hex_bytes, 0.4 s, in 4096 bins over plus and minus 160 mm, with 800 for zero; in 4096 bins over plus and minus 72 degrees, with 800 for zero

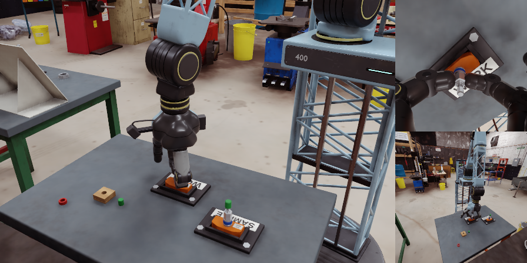R -54 459 669, -2 100 6, -26 -6 96, 9, tips 0 -19 158, 30 95 176, 0 13 160, -30 97 176. Camera 1353, -1 46 89, 100 2 0

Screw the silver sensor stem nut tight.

800800800800800800EA28007728448008008008008B984F800800800
